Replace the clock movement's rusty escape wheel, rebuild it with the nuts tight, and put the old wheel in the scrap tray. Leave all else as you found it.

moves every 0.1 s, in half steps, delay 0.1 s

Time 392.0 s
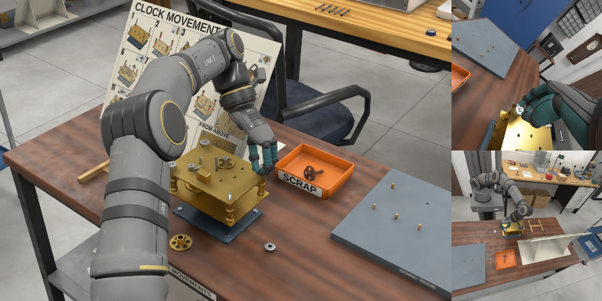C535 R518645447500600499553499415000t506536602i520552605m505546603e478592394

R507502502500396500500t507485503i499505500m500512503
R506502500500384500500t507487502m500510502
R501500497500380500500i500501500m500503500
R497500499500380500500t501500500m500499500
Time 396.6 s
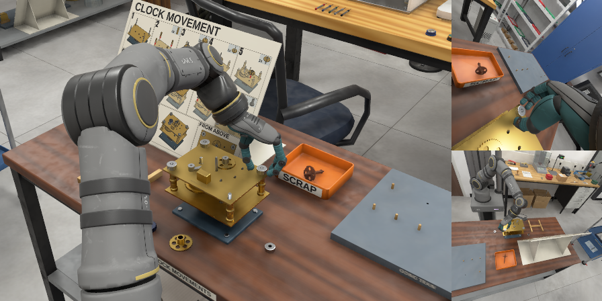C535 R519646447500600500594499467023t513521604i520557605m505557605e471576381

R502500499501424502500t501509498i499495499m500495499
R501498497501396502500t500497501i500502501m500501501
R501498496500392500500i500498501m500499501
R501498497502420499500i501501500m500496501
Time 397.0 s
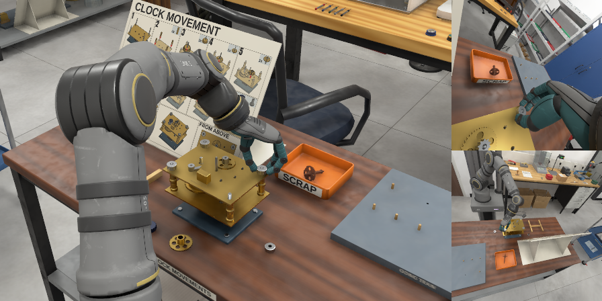C535 R519646447500600500600500501015t513526604i519554605m505554605e472571374

hold
R502500499m500494500
R500500500500496500500t500505499i499497500m500498499
Rt501514496i499493498m500494496
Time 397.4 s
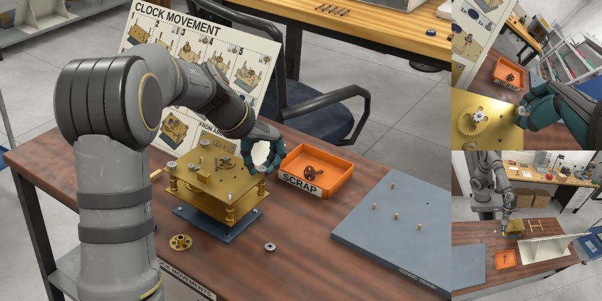C535 R519646447500600500594499535018t513522605i520554605m505551606e475566367

Rt502521493i498489497m500491495
Rt502520492i498489496m500489494
Rt502519493i498489496
R500498500500514500500m499489495
R501498502501540502500
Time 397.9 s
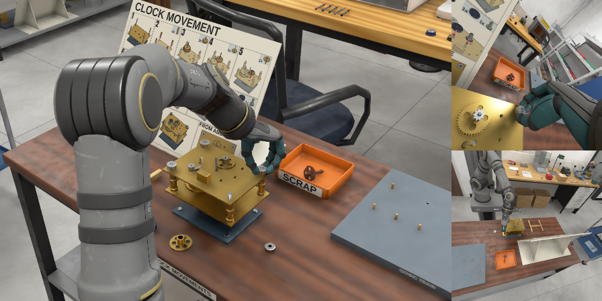C535 R519646447501600500593499536010t512528603i520552605m506550605e475566366

R501498502501562502500
R502498499500576500500
R502498499500578500500
R501498497500580500500t505513496i499494498m499491496
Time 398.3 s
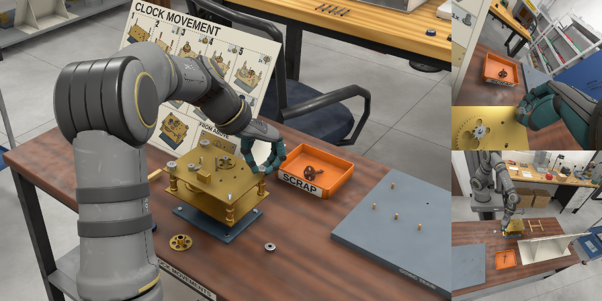C535 R519646447500600500600500508010t510528604i520551605m505551605e473569372

R501500497500566500500t507512496m499492496
hold
R500498500500518500500t508515495i498492498m500493497
Rt508517494i498490497
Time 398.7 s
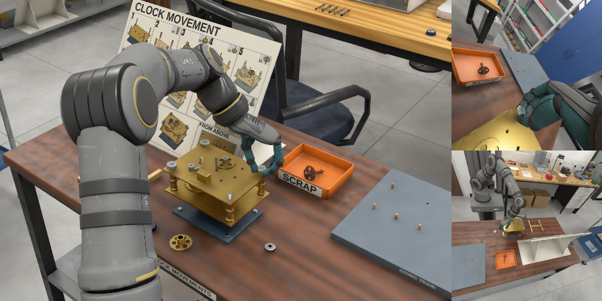C535 R519646447500600500595500469009t510528603i520551605m504548604e472576380

R503498501t508518493i498488496m500494498
Rm500494497
Rt506515495i498489497m500494498
Rt502505499i499497499m500499499
Rt500499500i499501500m500501500
Rt500499500i499502500m500502500
Rt501498500i500502500m500503500
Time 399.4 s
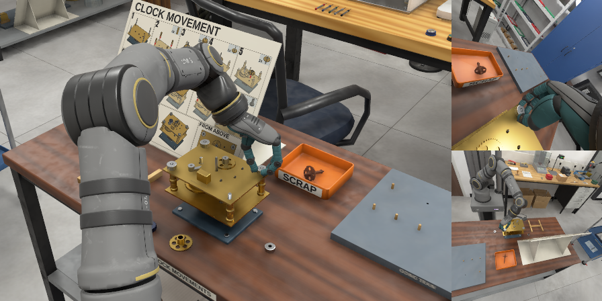C535 R518646447500600500594500466011t509527604i520554606m504548604e471576381

Rt501498500i500502500m500503500
Rt501495500i500505499m500508500
R504500501500498500500t502494501i500504500m501509501
Rt502496501m501508501
R502500499m501503501
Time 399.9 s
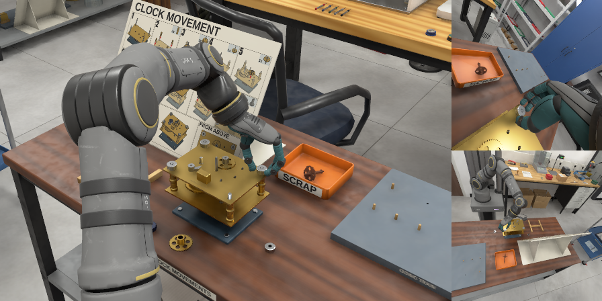C535 R519646447500600500594500467020t511523604i520557605m505555604e472576381

Rt501499500
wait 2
Rt501503500i500498500m500499500
R502500499500492500500t501509498i499495499m500496499
R502498499500458500500t501504499i500497499m500498499
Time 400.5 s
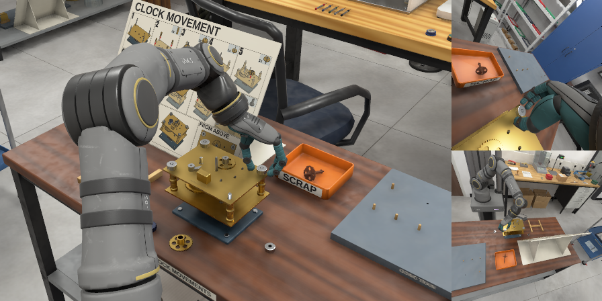C535 R519646447500600500594500467024t512521604i520558606m506558605e472576381

R501498497500416500500t500498500i500500499m500499500
R503498497500386500500t500496501i500502500
R501500496501372502500t499496501m500501501
R499500498501370502500t500499501
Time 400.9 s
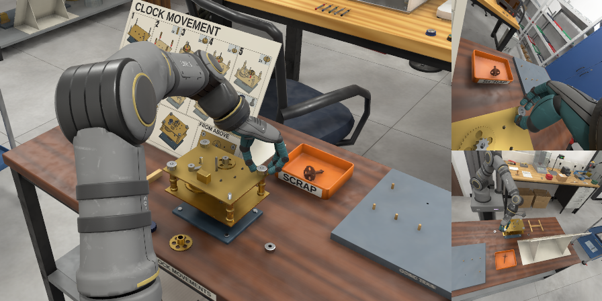C535 R519646447500600500600500505020t513523604i520556605m506556605e473570373

R499500498501372502500
R499498498500384500500
R502498499502400499500
R504498499502410499500
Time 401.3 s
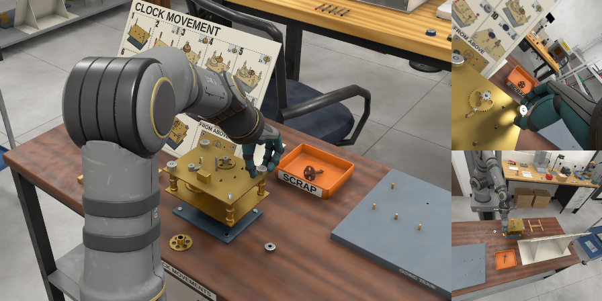C535 R518646447499600499570501571022t513522605i520557605m506557605e479563361

R504498499503416501500
R504498501501416502500
R504498501501418502500t499503500m500498500
R503498503503438501500t500506500i500497501m500494500
